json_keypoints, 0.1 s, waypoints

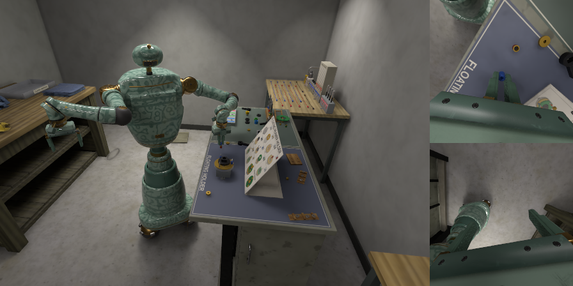R 320 -477 224, 0 0 -100, 0 -100 0, 110. L 357 343 77, 0 0 -100, 7 100 0, 13. Base. Camera 1501 -202 849, -78 34 -52, 40 92 1
{"right": {"points": [319.6, -476.6, 344.2, 319.6, -411.7, 224.2, 319.6, -541.7, 224.3]}, "left": {"points": [357.6, 343.6, 197.5, 358.7, 359.8, 77.4, 356.3, 327.0, 77.5]}, "base": [0.0, 0.0, 0.000]}

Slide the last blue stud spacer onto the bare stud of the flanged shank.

{"right": {"points": [320.4, -476.6, 343.9, 320.3, -411.6, 223.9, 320.3, -541.6, 224.0]}, "left": {"points": [406.3, 317.2, 227.6, 408.1, 326.6, 107.6, 402.6, 307.4, 107.6]}, "base": [-0.6, -0.5, 0.000]}
